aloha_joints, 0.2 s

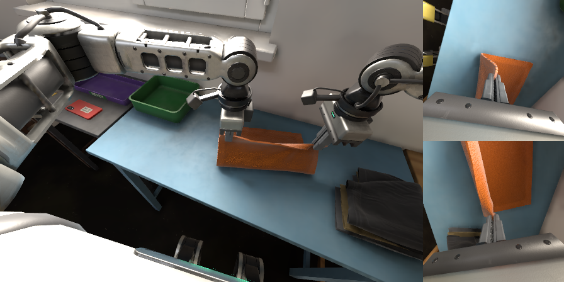R joints 103 47 -109 109 -88 76 -36, 433 -191 893, 6 1 -100, 99 13 6, 3. L joints 90 24 -94 105 86 -86 -1, 405 43 891, 6 0 -100, 99 13 6, 3. Torso joints 365. Base. Head 14 52. Camera 113 19 1231, 60 15 -78, 25 -97 0
[1.569, 0.411, -1.632, 1.832, 1.498, -1.508, -0.019, 0.02, 1.794, 0.822, -1.907, 1.906, -1.531, 1.326, -0.637, 0.03, 0.365, 0.000, 0.000, 0.000, 0.248, 0.900]

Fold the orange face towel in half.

[1.575, 0.407, -1.655, 1.758, 1.519, -1.489, -0.097, 0.00, 1.771, 0.775, -1.904, 1.826, -1.514, 1.326, -0.667, 0.00, 0.366, 0.000, 0.000, 0.000, 0.247, 0.899]
